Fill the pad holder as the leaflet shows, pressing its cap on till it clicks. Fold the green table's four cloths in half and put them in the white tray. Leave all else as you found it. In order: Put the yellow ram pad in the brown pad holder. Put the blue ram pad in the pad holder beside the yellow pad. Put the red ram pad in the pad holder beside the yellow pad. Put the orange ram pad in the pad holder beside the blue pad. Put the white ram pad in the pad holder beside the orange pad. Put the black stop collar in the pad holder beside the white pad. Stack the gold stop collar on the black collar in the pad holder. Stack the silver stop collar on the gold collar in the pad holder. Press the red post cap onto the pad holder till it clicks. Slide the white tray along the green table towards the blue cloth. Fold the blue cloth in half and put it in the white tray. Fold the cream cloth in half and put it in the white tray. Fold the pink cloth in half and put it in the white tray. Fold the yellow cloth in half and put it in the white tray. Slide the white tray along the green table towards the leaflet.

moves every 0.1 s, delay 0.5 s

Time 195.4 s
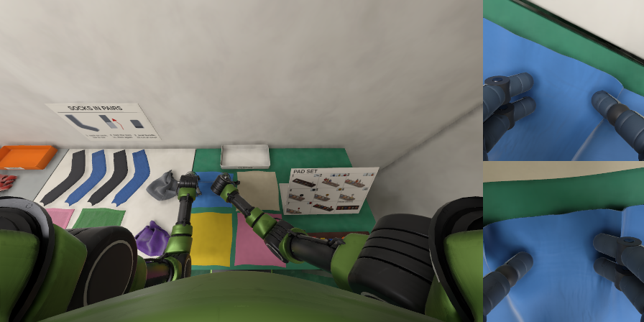C558 R474728344500600499497499400052t500464645i512534647m488534647e532653267 L430729346500600500466500594049t500534645i512466647m488468646e442657245 E500558

Rt500501500
R501501499 L501500496t500497500i500497501
R501499499t500502500i500498500 L501498498t500497500
R501497499m500498500 L500496499t500498500i500500501m500501500
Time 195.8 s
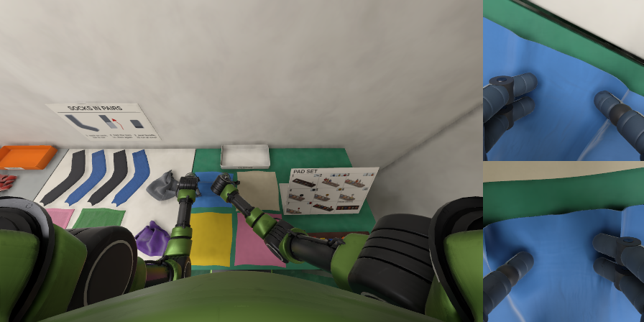C558 R474728344500600500497500400051t500465646i512533647m488534647e532653267 L430728344500600500466500594051t500536646i512469647m488467646e442657242 E500558

R501495500t500509498i500494499m500494499 L500495501t500493498i500506499m500506499
R501494501t500514497i500490498m500489498 L500494503t500499500i500501500m500501500
R501495503t500499500i500501500m500501500 L501495506m500499500
R501498504t500495501m500504501 L501497507
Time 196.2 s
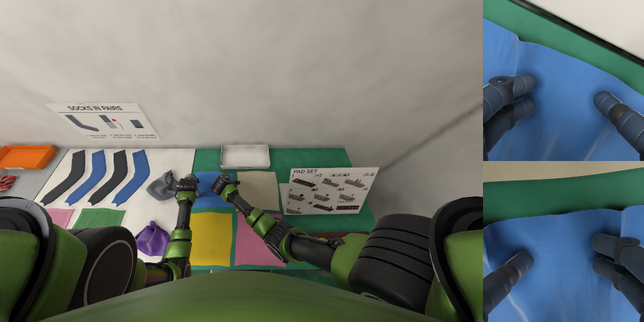C558 R474728344500600500497500400050t500465646i512533647m488533647e532653267 L430728342500600500466500594049t500535646i512469646m488469646e442657241 E500558

L501499506
hold
hold
Rt500499500
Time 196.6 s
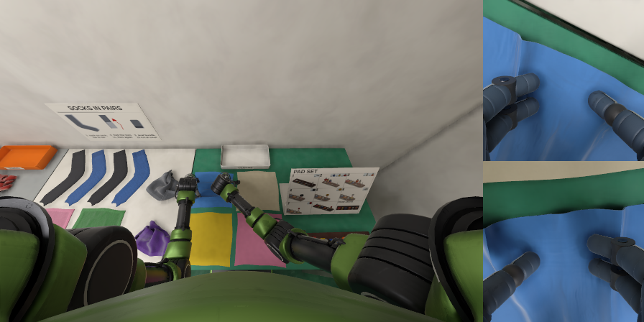C558 R474727344500600499497499400036t500473644i512527646m488527646e532653266 L430727342500600500466500594041t500530645i512472646m488472646e442657241 E500558

hold
R501501500499500500500 L501501500499500500500
R500503500 L501503501498500499500
R500504501498500501500 L500504501498500499500
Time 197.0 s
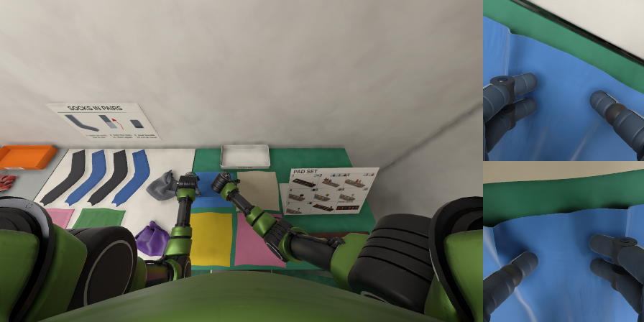C558 R474727345500600499497499400044t500469645i512530646m488531647e532652267 L430727344500600500466500594045t500532646i512470647m488470646e442657243 E500558

R501504500498500501500 L500504501498500499500
R501502500
R501500499499500500500 L501501500499500500500
R501500499
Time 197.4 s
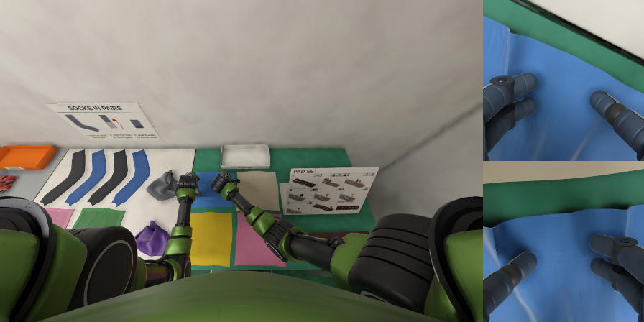C558 R474727346500600499497499400046t500468645i512531646m488531647e532652268 L430727345500600499466501594045t500532646i512470647m488470646e442657243 E500558

hold
hold
R501501499
R501502499t500500501 L501502499
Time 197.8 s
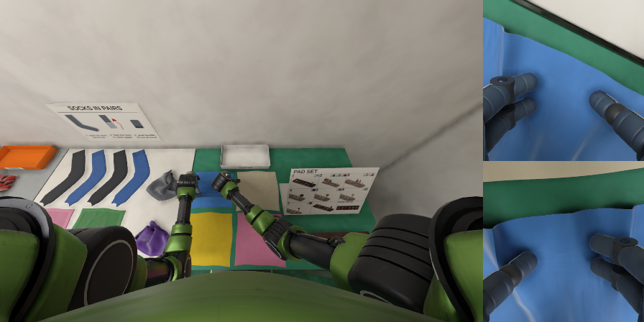C558 R474728346499600497497497400045t500468645i512531646m488531647e531652268 L430728345501600497466503594045t500532645i512470647m488470646e442657245 E500558

R501503499
Lt500502500
L501503499
hold
Lt500502501
Rt500498500
R501504499
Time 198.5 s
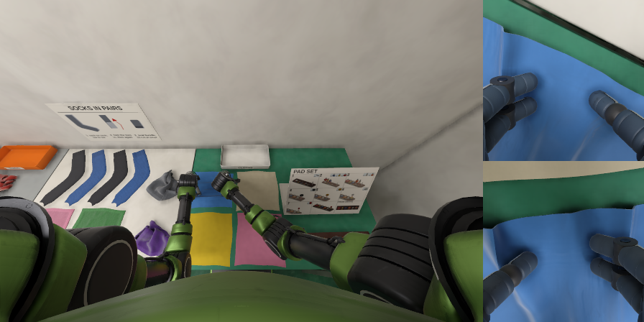C558 R474728346500600497497497400045t500469645i512531646m488531647e531652269 L430728345501600497466503594045t500531645i512470647m488470646e442657246 E500558

Lt500503501
Rt500498501
R501503498
Lt500504501
Rt500497501
Rt500502500i500498500m500498500 Lt500499500i500503499m500501500
Rt500506499i500496499m500495499 Lt500495499i500505499m500504500
R501503499500499500500t500502500i500498500m500498500 L501503498500500500500t500489498i500509498m500508499
R501503498t500510498i500493499m500493499 Lt500482495i500513497m500513497
R501503497500500500500t500503500i500498500m500498500 Li500511497m500511497
Rt500509498i500494499m500493499 L501501497t500491498i500507499m500506499
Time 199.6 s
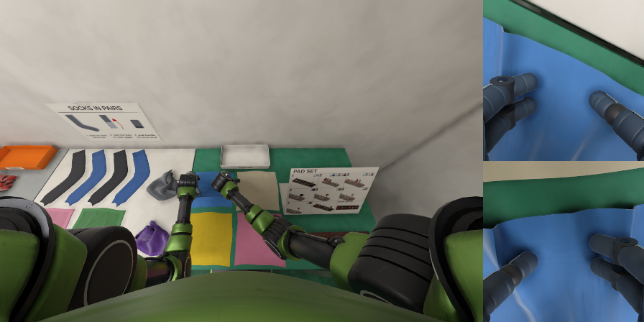C558 R474728346499600497497497400045t500469645i512531646m488531647e531652269 L429728346501600497466503594045t500531645i512470647m488470646e441657246 E500558

Rt500499501i500503501m500503501 Lt500500502i500502501m500502501
R501502497i500503501 Lt500503503
Rt500497502 Lt500503502i500499501m500499501
Rm500503500 Lt500503502i500499501m500499501
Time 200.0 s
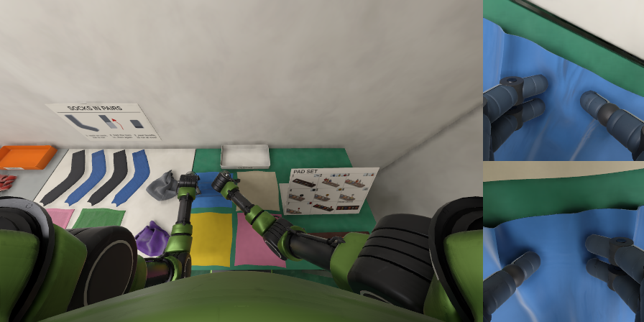C558 R474729346499600498498498400039t500471645i512527646m488527646e531652268 L430729345501600498466502594029t500523643i512478645m488477645e442657245 E500558

Rt500497501i500502500
Rt500500501i500499500m500499500 Lt500504502i500498501m500499501
L500501500t500507502i500496501m500496501
R501503499500500500500t500501500i500499500m500499500 L500502500t500509502i500494501m500495501
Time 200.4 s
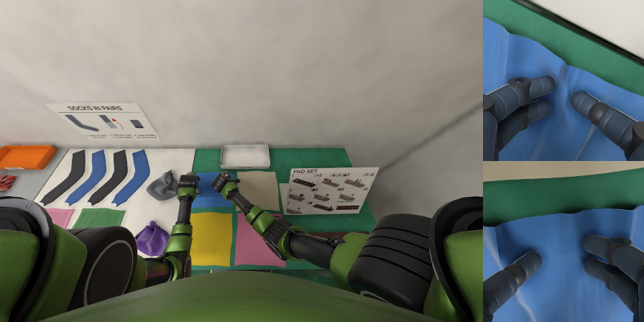C558 R474729346499600498497498400036t500472645i512526646m488526647e531652269 L430729345501600497466503594015t500515643i512484645m488482645e442657245 E500558

R501504498t500507498i500495499m500495499 Lt500510502i500493501m500494501
Rt500502500i500499500m500499500 Lt500510502i500493501m500494501
Rt500506499i500495499m500496499 Lt500511502i500493501
Rt500511497i500492498m500493498 Lt500511503i500494501m500495501
Rt500512497i500492498m500492498 Lt500512503i500495501
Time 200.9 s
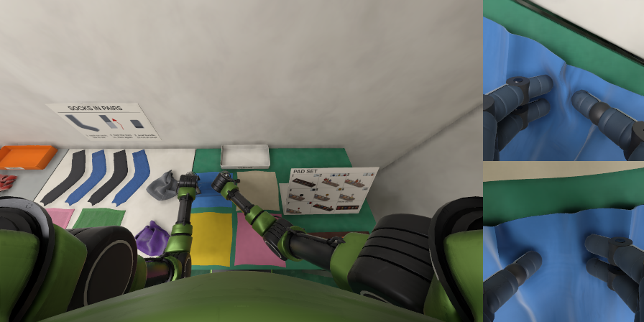C558 R474728346499600498497498400037t500472646i512527647m488527647e531652269 L430729345501600497466503594017t500516643i512483646m488481646e441657246 E500558

Rt500509498m500495499 Lt500512503m500496501
Rt500503500i500498500m500499500 Lt500513503
Rt500499501i500499501m500500501 Lt500513503
Ri500500501m500501501 Lt500506502i500499500m500499500
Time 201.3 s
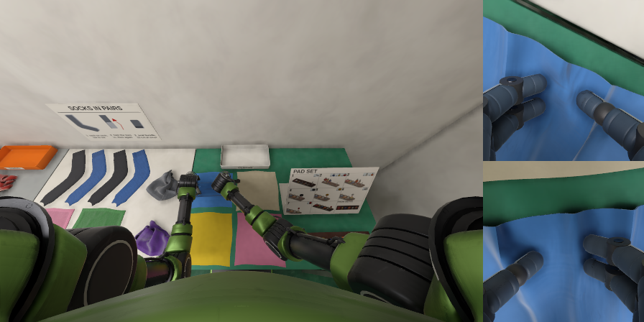C558 R473729347499600499497499400032t500474645i512524646m488524646e531652269 L430729345501600497466503594027t500520644i512477646m488477646e441657246 E500558

Rt500497501i500501501m500502501 Lt500499500i500504499m500504499
Rt500496502i500502501 Lt500492498i500508498m500508498
Rt500495502i500503501m500503501 Lt500485495i500514496m500514496
R501503499499500500500t500494502 Lt500482493i500515495m500515495
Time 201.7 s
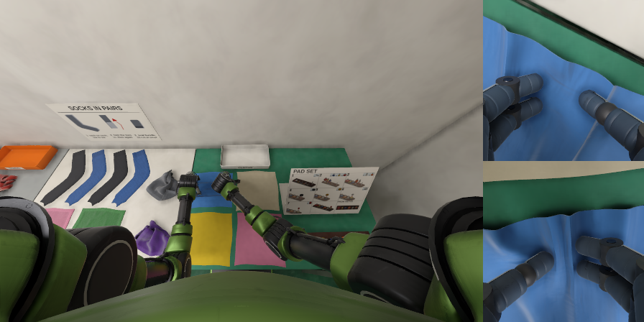C558 R474729346499600499497499400018t500483643i512519645m488518645e531652269 L430729345501600498466503594031t500522644i512474647m488475647e441657246 E500558

R501503499t500493503i500503502m500503502 Lt500487495i500510497m500510497
Rt500492503m500504502 Lt500497500i500503500m500504500
Rt500491503i500504502 Lt500504503i500498502m500499502
Rt500490503m500505502 Lt500506505i500497503m500497503
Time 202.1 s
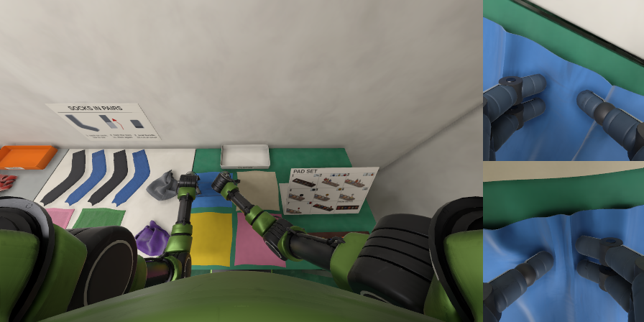C558 R474729346499600498497498400019t500483644i512519645m488519645e531652269 L430729346501600498466502594023t500519644i512479645m488479645e441657246 E500558

Rt500489503i500505502 Lt500505503m500496502
Rt500488503m500505501 Lt500505503i500497502m500496502
Rt500490503i500504501m500503501 Lt500504502
R501504499t500490503 Lt500506503i500496502m500496502
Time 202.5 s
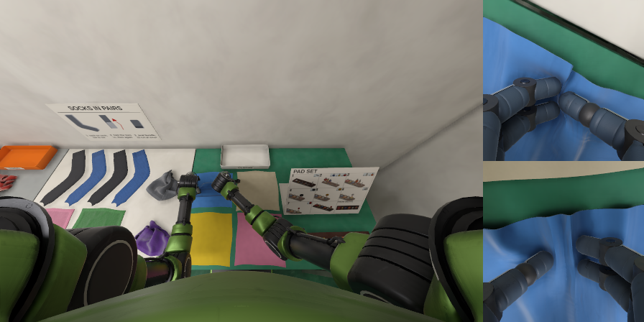C558 R474729346499600498497498400019t500482644i512519646m488519646e531652269 L430730345501600497466503594000t500505639i512489643m488490643e441657246 E500558

Rt500494502i500501501m500501501 L500502499t500508503i500495502m500495502
Rt500503499i500496499m500496499 Lt500509503i500495502m500494502
Rt500509497i500491497m500492497 L500503499t500510502i500495501
Rt500512496i500489497m500489497 Lt500511502i500494501m500494501
R501503499t500510497m500492498 Lt500511503i500494502m500494502
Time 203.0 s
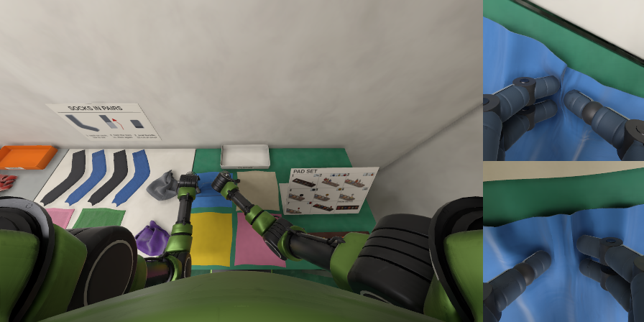C558 R474729346499600498497498400023t500481645i512520647m488521647e531652269 L430729346501600497466503594004t500509643i512488645m488488644e441657246 E500558

Ri500496499 Lt500511503i500494502m500494502
Rt500500501i500499501m500499501 Lt500511503i500494502m500494502
Rt500498502i500501501 L501504498t500512503i500494502m500494502
Rt500497502m500502501 Lt500511503i500494502m500494502
Rt500497502i500502501 Lm500494502
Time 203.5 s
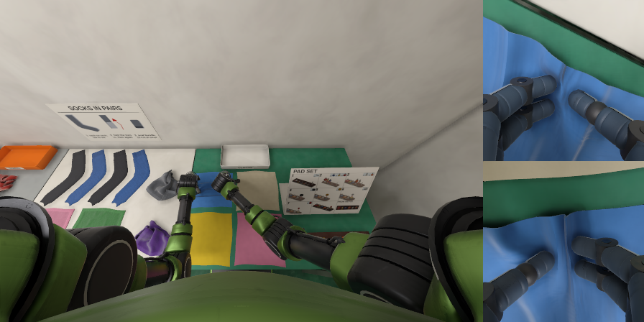C558 R473729346499600498497498400011t500486643i512514645m488515645e531652269 L429729346501600498466503594012t500514643i512485645m488485645e441657246 E500558

Rm500502501 Lt500511504m500494502
Li500494502
Rt500504498i500496499m500495499 Lm500494502
Rt500513493i500488495m500487495 Lt500511503i500495501
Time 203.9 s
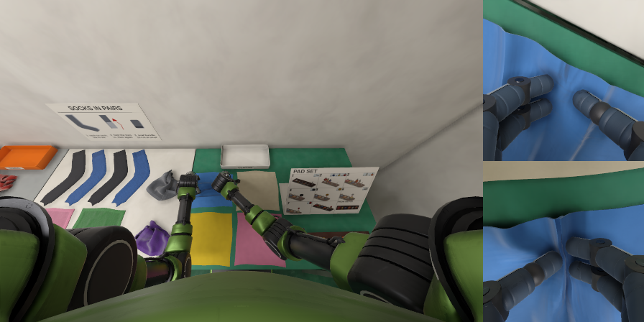C558 R474729346499600497497497400004t500490643i512511645m488511645e531652269 L429729346501600498466502594018t500517644i512483646m488483646e441657246 E500558

Rt500521488i500482492m500481492
Ri500484493 Lt500512503i500496501
Rt500517490m500485493 Lm500496501
Ri500485493
Li500498500
Rt500518490
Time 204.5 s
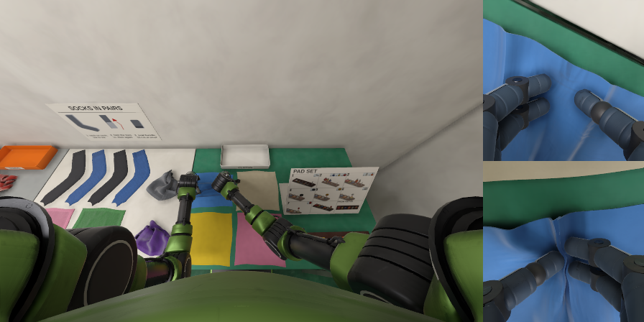C558 R474729346499600497497497400000t500494641i512508644m488509644e531652269 L430729346501600498466502594020t500518645i512481647m488481647e441657246 E500558

Lt500513503i500499500
Ri500485493 Lm500496500
Rm500485493 Li500501500m500497500
Ri500484493
hold
L500505500i500501500
L500504501t500513503i500502500m500501500
Ri500484492 L499502501
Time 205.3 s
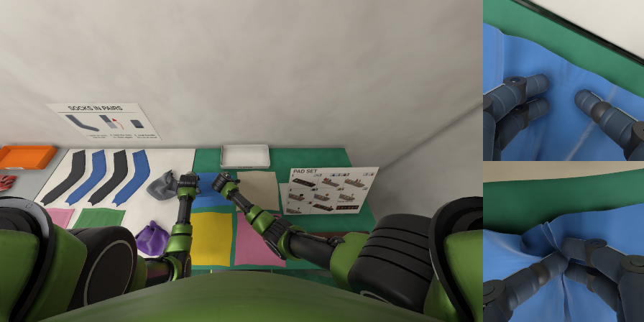C558 R474729346499600498497497400000t500495641i512506644m488507644e531652269 L430729346501600498466502594022t500519645i512479647m488481647e441657246 E500558

L499500501i500501500m500502500
L499498501t500515503i500498500m500500499
L500498501t500522501i500489500m500491500
Lt500523499i500488500m500489500
L500499500t500517498
L500499499500501500500t500508498
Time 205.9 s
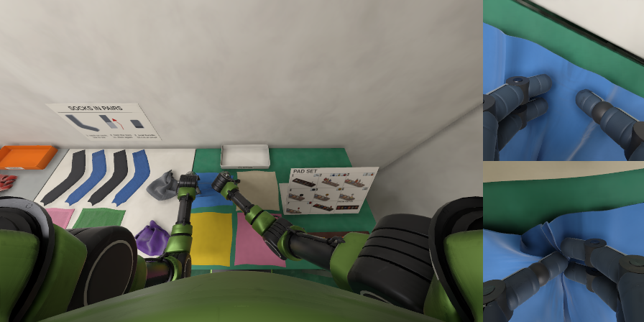C558 R474729346499600498497497400000t500495641i512506644m488507644e531652269 L430728346501600498466502594023t500520646i512482647m488480647e441657246 E500558

Lt500499499
Lt500495500
Lt500490500
Lt500489500
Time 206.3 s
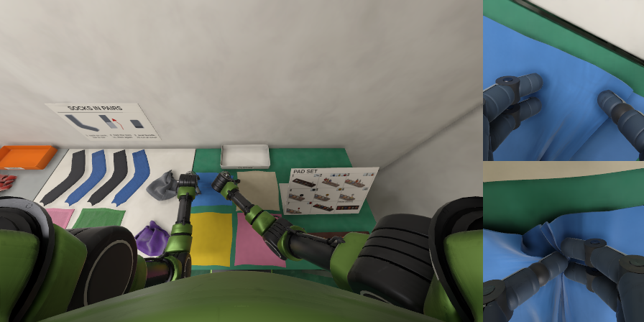C558 R474729346500600497497497400000t500495641i512506644m488507644e531652269 L430728346501600497466503594054t500543647i512472647m488472647e442657246 E500558

Lt500491500
hold
hold
hold
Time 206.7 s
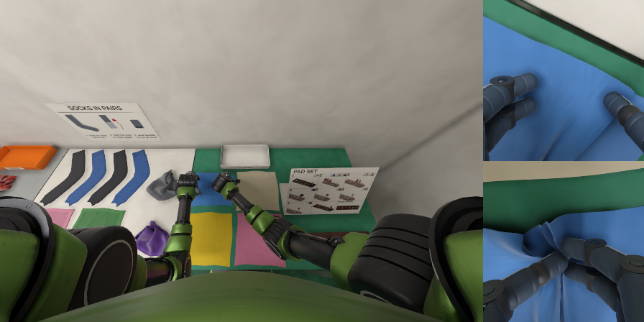C558 R474729346500600497497497400000t500495641i512506644m488507644e531652269 L429728345501600497467503594057t500543646i512470647m488469647e442657245 E500558

L501500499
L501502499501499500500
L501503499
hold
L501501497
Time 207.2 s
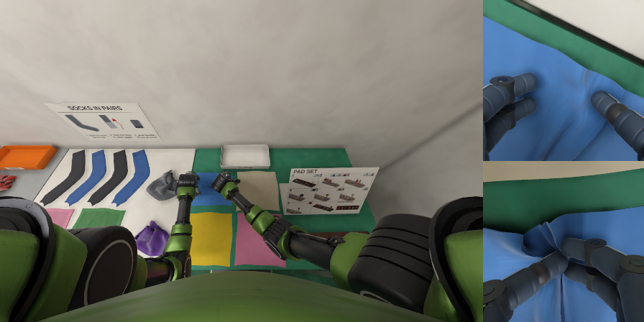C558 R474729346500600497497497400000t500495641i512506644m488507644e531652269 L429728345501600497467503594046t500533646i512470647m488469647e442657245 E500558

L501501494
L501501491t500499500
L501501489
L500501488
L500501488t500497500
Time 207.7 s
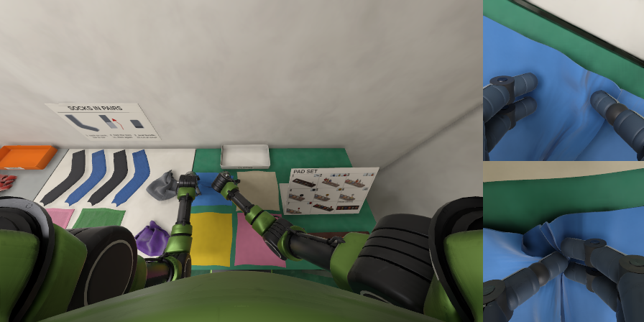C558 R474729346500600497497497400000t500495641i512506644m488507644e531652269 L430728345501600498466502594046t500533646i512470647m488469647e442657245 E500558

L500501489t500497499
L501501491t500496499
hold
L501500496i500499500
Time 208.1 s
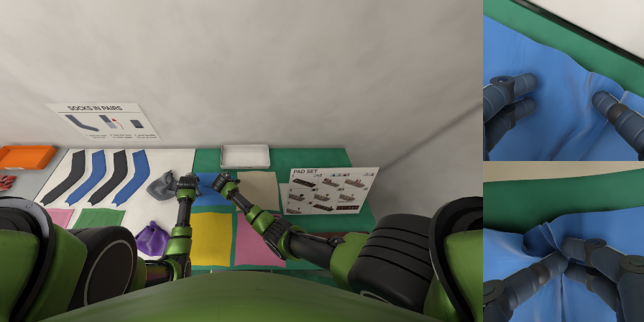C558 R474729346500600497497497400000t500495641i512506644m488507644e531652269 L430728343501600499466502594048t500534646i512470647m488469647e442657243 E500558

L500497498i500498500m500499500
L500495499
L500492501t500500501
L501491502t500501500
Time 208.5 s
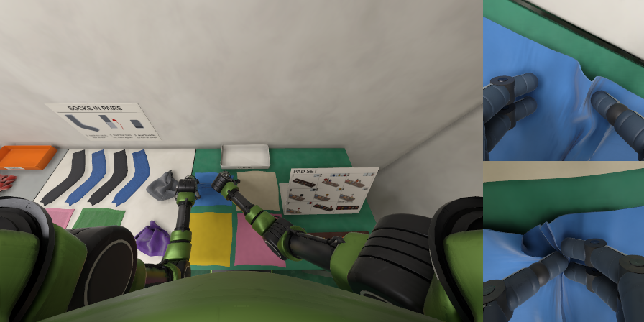C558 R474729346500600497497497400000t500495641i512506644m488507644e531652269 L430729340501600499466502594045t500532645i512470647m488470647e442657239 E500558

L501493502t500502500
L501496501
hold
hold
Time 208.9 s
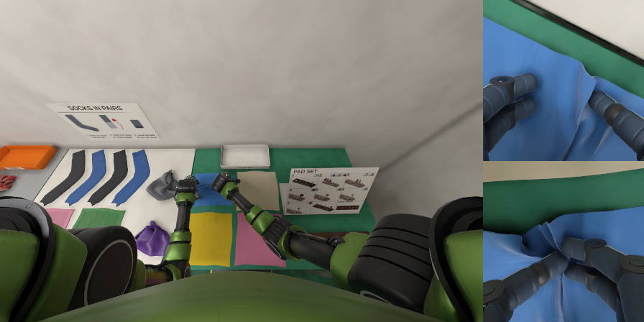C558 R474729346500600497497497400000t500495641i512506644m488507644e531652269 L430728339501600498466502594044t500530645i512469647m488469647e442656239 E500558

L501496501t500496500i500504500m500504500
L501493503501500501500i500505500m500505500
L501492507t500499500i500501500m500501500
L501494510t500493499i500505499m500505499
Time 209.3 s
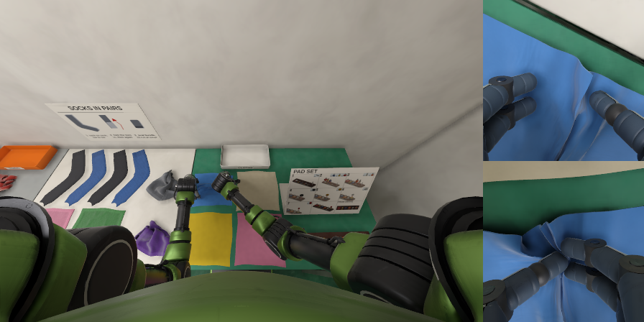C558 R474729346500600497497497400000t500495641i512506644m488507644e531652269 L430726340501600498466502594046t500532645i512469647m488469647e442656239 E500558

L501497513t500498500i500501500m500501500
L500501513t500495499i500505499m500505499
L500505509t500502501i500499501m500499501
L500508505
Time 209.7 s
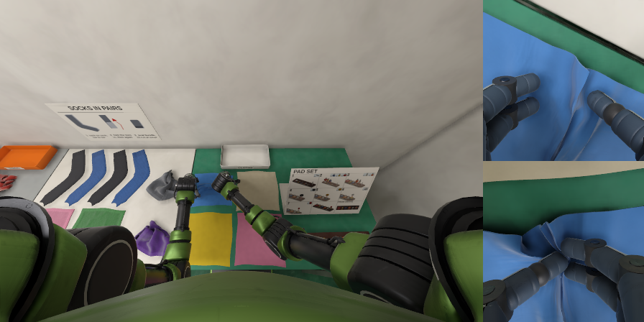C558 R474729346500600497497497400000t500495641i512506644m488507644e531652269 L430725340501600498466502594041t500530645i512472646m488472647e442657240 E500558

L501509501
L501509500
L501508499
L500506499
